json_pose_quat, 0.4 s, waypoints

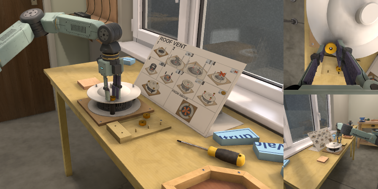R 700 -107 101, 0 0 -100, 98 19 0, 29. Base. Camera 265 -1075 568, 47 79 -40, 86 -50 1
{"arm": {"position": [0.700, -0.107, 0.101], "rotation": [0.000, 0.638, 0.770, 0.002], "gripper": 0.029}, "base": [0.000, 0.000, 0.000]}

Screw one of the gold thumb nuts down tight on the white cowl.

{"arm": {"position": [0.701, -0.106, 0.101], "rotation": [0.000, 0.682, 0.731, 0.002], "gripper": 0.016}}
